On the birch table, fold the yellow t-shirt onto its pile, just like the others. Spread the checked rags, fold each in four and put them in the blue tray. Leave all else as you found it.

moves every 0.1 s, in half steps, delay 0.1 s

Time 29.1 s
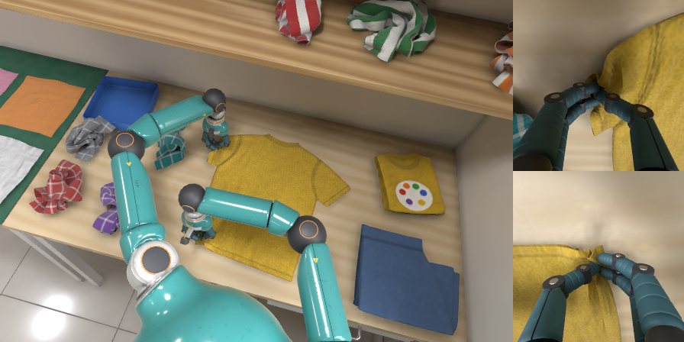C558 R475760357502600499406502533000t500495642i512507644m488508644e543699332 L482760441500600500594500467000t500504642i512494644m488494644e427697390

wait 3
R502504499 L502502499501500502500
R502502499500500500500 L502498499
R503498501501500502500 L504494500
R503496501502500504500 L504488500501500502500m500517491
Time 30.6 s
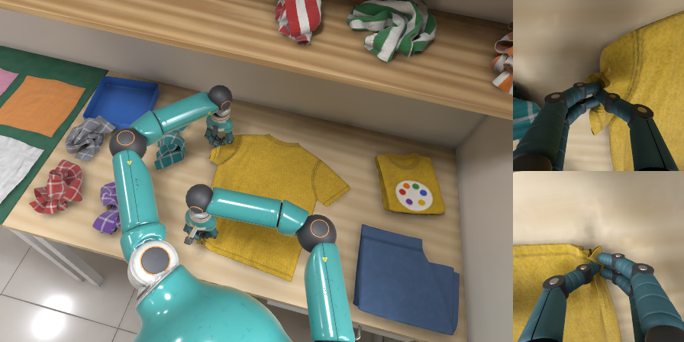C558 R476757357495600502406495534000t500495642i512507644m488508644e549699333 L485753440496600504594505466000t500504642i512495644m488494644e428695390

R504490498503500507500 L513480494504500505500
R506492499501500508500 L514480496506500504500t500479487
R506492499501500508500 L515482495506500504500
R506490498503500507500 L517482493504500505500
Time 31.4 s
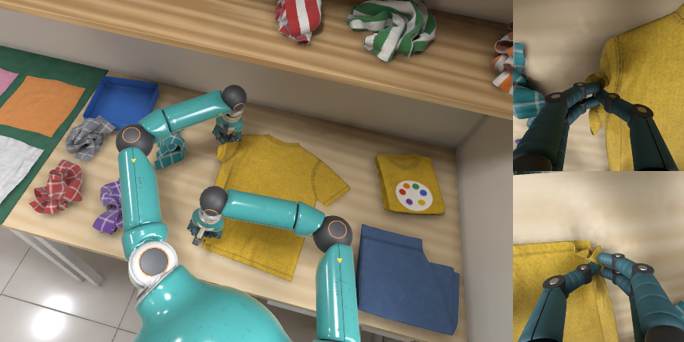C558 R478752356482598506407481533000t500495642i512507644m488508644e561699332 L493744437488598514593516466000t500504642i512495644m488494644e435691391

R512490497505502511500 L534478487510500509500
R513490494503500512500 L537478486510502509500
R513490494503500512500 L537480486511502510500
R512492497505500511500e536502493 L539482485511502510500
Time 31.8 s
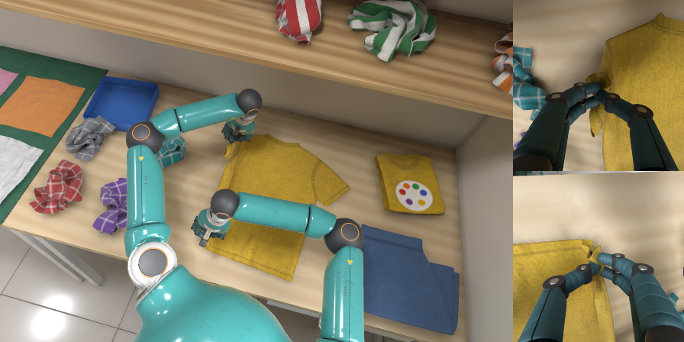C558 R481750355474596509409472532000t500495642i512507644m488508644e568701331 L500739434482596522591525467000t500504642i512495644m488494644e442689392

R512494497503500512500i500482491m500482491e534502492 L539486485510502509500e542484501
R513496494503500512500 L537488486510502509500e539484500
R513496494505500511500 L537494486510502509500
R512500497505500511500 L536502487508502509500
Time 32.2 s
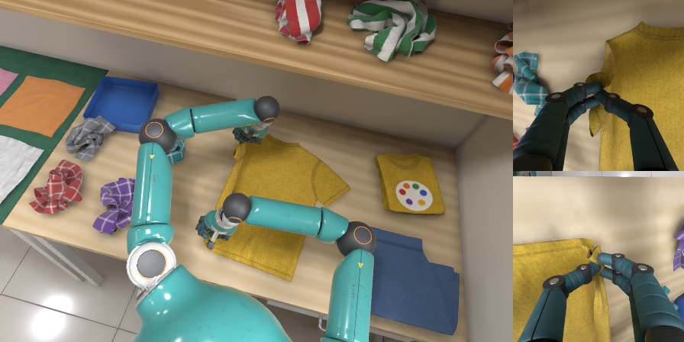C558 R483749354466593512412464531000t500495642i512507644m488508644e575702330 L508736431476592530589534468000t500504642i512495644m488494644e451687393

R512502497502500510500 L534504487508502509500
R511502495503502512500 L534506487510502509500
R511502495505502511500 L536510487508502509500e544494496
R514504496505500511500 L536514487508502509500e547486493
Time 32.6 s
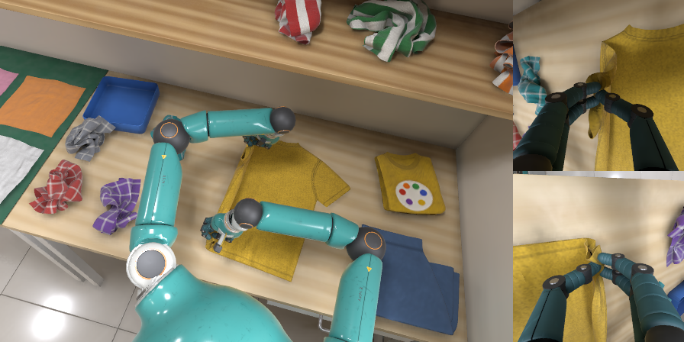C558 R486750353458590515416456531000t500495642i512507644m488508644e582706327 L516738428470588536585542469000t500504642i512495644m488494644e460686393

R514506496503500512500 L534516487508504509500
R511506495502500510500 L532518488508504508500
R510506498504500509500 L530518489508502508500
R509506496504500509500 L527518488508502508500e538500492
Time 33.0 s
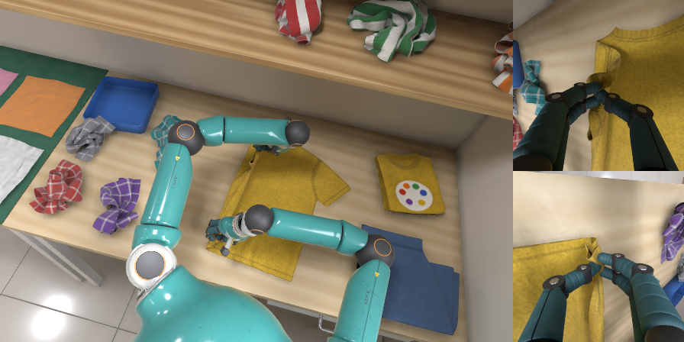C558 R488751353451586517419448529000t500495642i512507644m488508644e588710325 L523741426465584542582549470000t500504642i512495644m488494644e469687391

R509506496501500508500 L526518489508502508500e541490489
R507504497501500508500 L525516491507502506500
R507506497502500506500 L523516492505502507500
R505506498502500505500 L520518491505504507500
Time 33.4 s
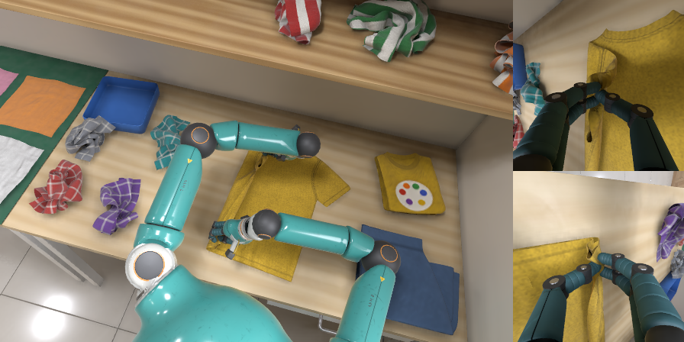C558 R490752352447583518422444528000t500495642i512507644m488508644e591713323 L527744424462580547579554472000t500504642i512495644m488494644e475685390

R506506499502500506500 L520518491504504505500
R506506499502500506500 L518518492504502505500
R506506498502500506500 L519518494504502505500
R504506498 L517518495506502504500
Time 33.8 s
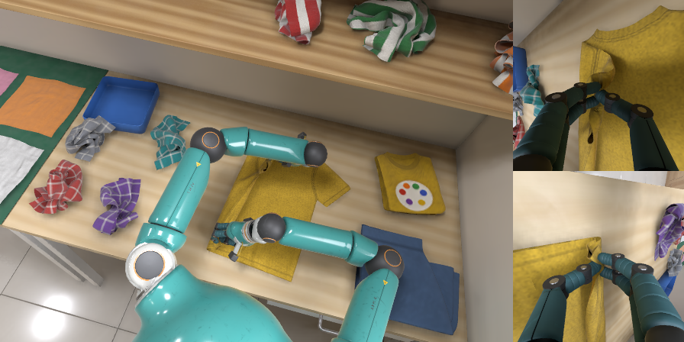C558 R491753352443580520425440527000t500495642i512507644m488508644e595717320 L532749422459576550576559472000t500504642i512495644m488494644e483689388

R504506498502500504500 L515516494504502505500
R504506498500500504500 L513516494504502505500
R504506498500500504500 L511516495
R502504499 L511516495503500503500
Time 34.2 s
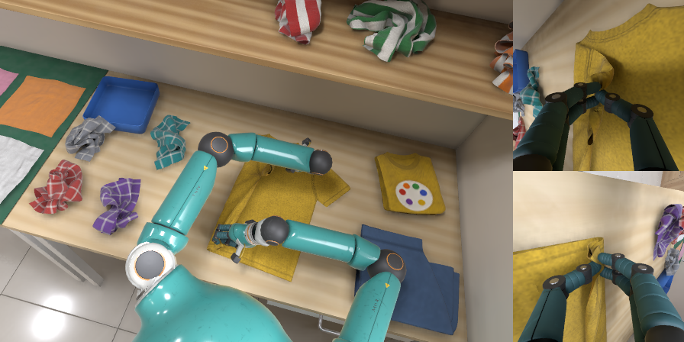C558 R492754351441578520426438526000t500495642i512507644m488508644e597719319 L535752421458573553574562473000t500504642i512495644m488494645e487691386

R502504499501500502500 L509514496503500503500
R502504499 L509514496502502504500
R502504499501500502500 L508512499502502504500
R502504499 L506510499
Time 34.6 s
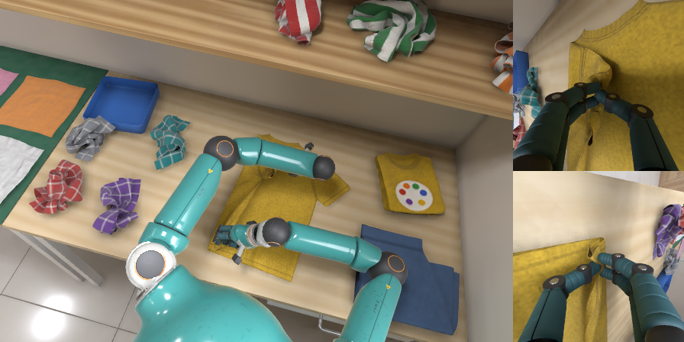C558 R492755351440577521427437526000t500495642i512507644m488508644e598720318 L537755421456571555572564474000t500504642i512495644m488494645e490693385

L504506498
hold
hold
R500500500501502502500 L504500498
R500502500 L509500496
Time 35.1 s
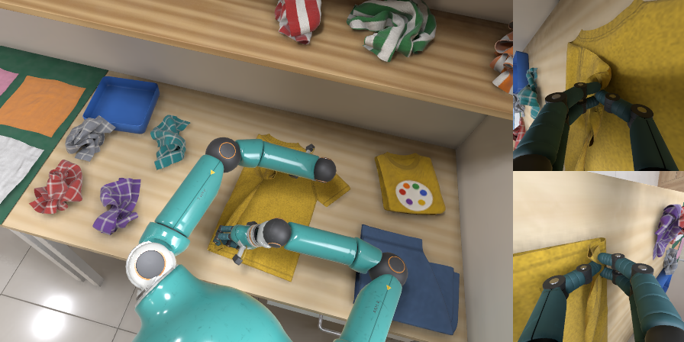C558 R492756351440577521427436526000t500495642i512507644m488508644e598721317 L537756421456571555572564474000t500504642i512495644m488494645e491694385

R500502500 L513500494502500499500
R500502500 L511498495
R500502500501500502500 L509498496
L510500498
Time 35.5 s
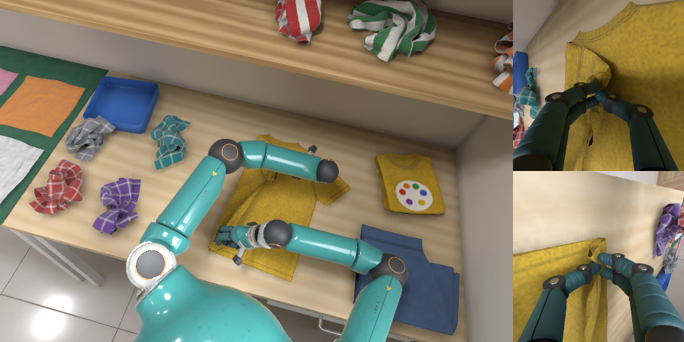C558 R492756351439577522428436526000t500495642i512507644m488508644e598721317 L540756420456571555572564474000t500504642i512495644m488494645e493694384

L508500499
R500498500499500498500t500518489i500484492m500484492 L506498498
Rt500514493i500488495m500488495 L506498498499500498500t500485492i500513494m500513494
R502498499500500496500t500512494i500489495m500489496 Lt500499499i500501499m500501499
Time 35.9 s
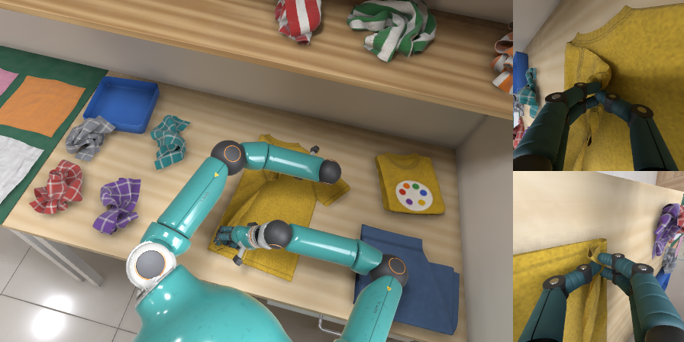C558 R492756351440577522428436526000t500495642i512507645m488508644e598721317 L541755419457571555572564474000t500504642i512495644m488494645e495694383

R504498498499500494500t500508497i500493497m500493497 L504498498498500496500t500508503i500493502m500494502
R504498498498500494500t500497501i500502500m500501500 L504496498t500511503i500490502m500491502
R504498498498500494500t500489503i500508502m500507502 L502496499500500496500t500514503i500489502m500489502
R506496498498500494500t500488503i500508502m500507502 L504496498499500494500t500507502i500494501m500494501
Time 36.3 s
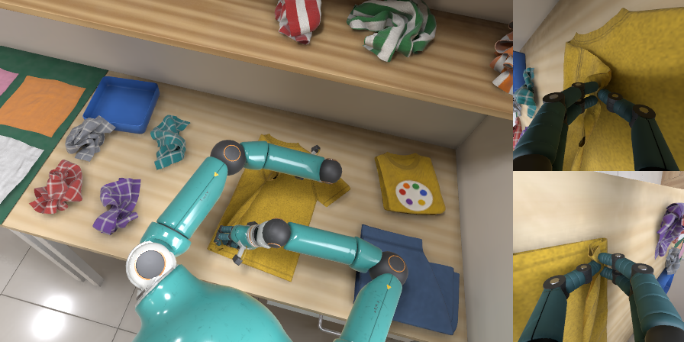C558 R493756351442579521426439527000t500494643i512509645m488509645e598719318 L542755419458572555574562474007t500512645i512488646m488488646e494694383

R506496498497500493500t500488502i500510501m500509501 L504496500498500494500t500505500i500495500m500495500
R506496498496500491500t500494501i500505500m500505500 L504496498498500496500t500503500i500496500m500496500
R507498497496500491500t500495500i500505500m500506500 L506496498498500494500t500504500i500496500m500496500
R510498498498500490500t500496500i500504500 L509494496498500494500i500496500m500496500
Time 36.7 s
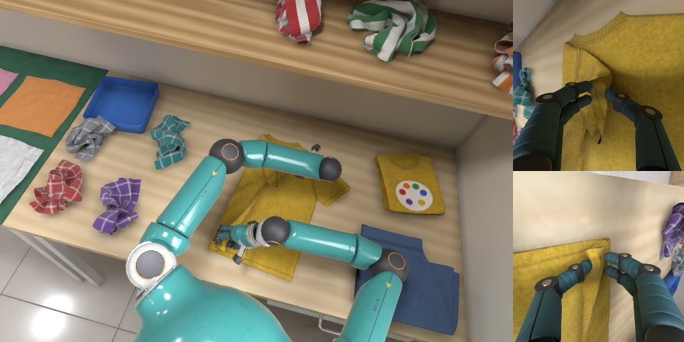C558 R494755350447583519422444528020t500481645i512518646m488517646e596715319 L543754418461575554576559473021t500520646i512482647m488481647e493693384

R512496497498500490500t500495500i500505500m500505500 L514494496497500493500t500504500i500496500m500496500
R513496494495500489500i500504500m500504500 L515494495497500493500
R515496494494500487500t500496500i500504500m500504500 L515492495497500493500t500504500i500496500m500496500
R515496494495498485500t500496500i500504500m500504500 L517490495498500490500t500503500
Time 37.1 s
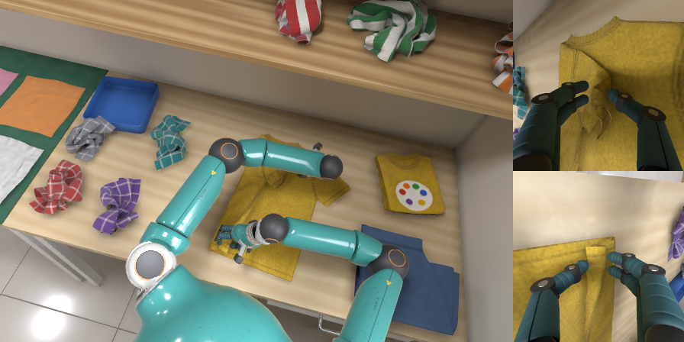C558 R497754349454587517418451530030t500476645i512523647m488523647e596711320 L546753417465578552579554472029t500524646i512477647m488477647e493692384

R517496495495498485500 L515490494498500490500t500503500i500497500m500497500
R517494495494500487500 L513490494496500491500i500498500
R519492494494500487500 L515488494496500491500
R519490494496500486500 L513486494496500491500
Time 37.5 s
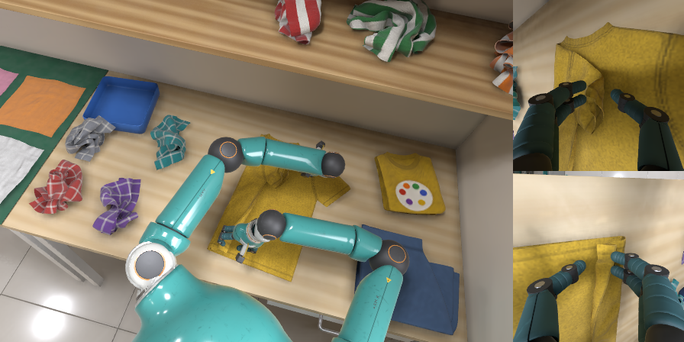C558 R501753348463592513414461531036t500473645i512526647m488526647e594706321 L549751416471581550583548470036t500527646i512474647m488474647e493691384

R521486493496500486500 L511484495498500490500
R521484493495500485500 L510480493497500488500
R521480493494500485500 L510478493495500489500
R523476492494500487500 L510476493496500491500
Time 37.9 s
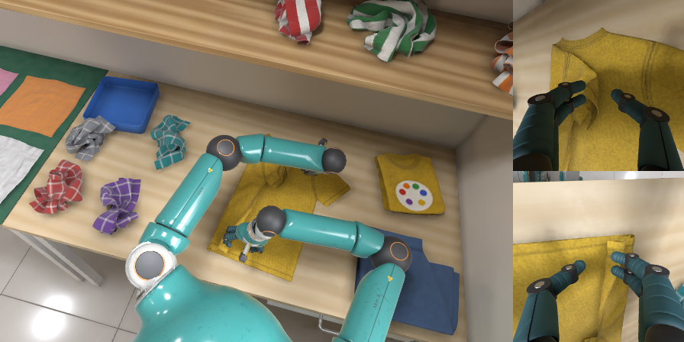C558 R505750347472595511410470533037t500472645i512526647m488526647e594702322 L552747415476584549586542470036t500527646i512474647m488474647e491690384

R525472491494500487500 L510474493496500491500
R525470491496500486500 L508474492497500488500
R523470492496500486500 L506474493497500488500
R523468492494500487500e497464497 L508472492495500489500
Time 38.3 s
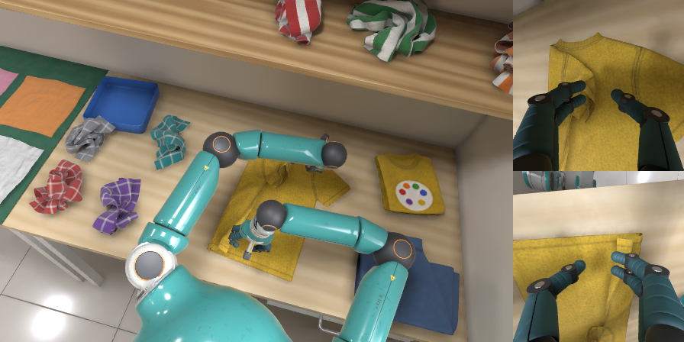C558 R511744344482598507408481534037t500472645i512526647m488526647e593694321 L554741413484587546589533468036t500527646i512474647m488474647e488686385

R525466491494500487500e498462494 L508470492496500491500e496492502
R525466493496498486500 L506468493496500491500e487486501
R523466492497498488500 L503470492495500489500e487480501
R523466492495500489500 L505470491497500488500
